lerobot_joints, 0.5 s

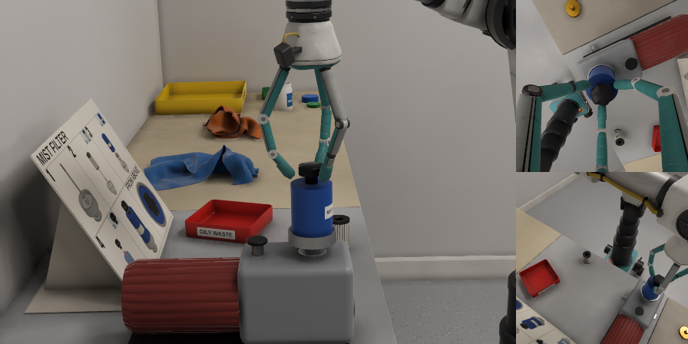R joints 112 -14 -93 61 -72 92 -49, 449 274 261, 0 0 -100, 56 -83 0, 43, tips 0 -28 199, 24 14 200, -24 14 200. Torso joints 313. Camera 508 1305 577, 1 -96 -30, -100 0 -3
{"j1.pos": 111.6, "j2.pos": -14.0, "j3.pos": -93.0, "j4.pos": 61.4, "j5.pos": -71.7, "j6.pos": 92.1, "j7.pos": -49.1, "grip.pos": 24, "thumb_x.pos": 0.0, "thumb_y.pos": -27.5, "thumb_z.pos": 199.0, "index_x.pos": 24.1, "index_y.pos": 14.4, "index_z.pos": 199.6, "middle_x.pos": -24.0, "middle_y.pos": 13.8, "middle_z.pos": 199.6, "t1.pos": 313.0}

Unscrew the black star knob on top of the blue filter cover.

{"j1.pos": 115.7, "j2.pos": -13.9, "j3.pos": -98.6, "j4.pos": 61.9, "j5.pos": -64.8, "j6.pos": 88.4, "j7.pos": 17.6, "grip.pos": 25, "thumb_x.pos": 0.0, "thumb_y.pos": -28.5, "thumb_z.pos": 200.0, "index_x.pos": 24.2, "index_y.pos": 14.4, "index_z.pos": 199.5, "middle_x.pos": -25.0, "middle_y.pos": 13.8, "middle_z.pos": 199.7, "t1.pos": 310.1}
